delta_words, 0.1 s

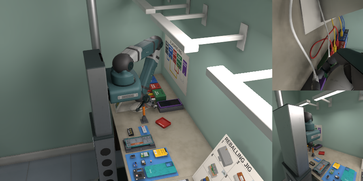R 109 1064 1521, 71 70 7, -20 10 98, 2, tips 17 35 106, 18 58 108, 6 46 62. Base. Camera 1095, -1 52 85, 100 3 0

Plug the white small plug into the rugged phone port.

R right 2 away 2 tipnear 1 close 2t501511494i502490495m500500500 B500500500
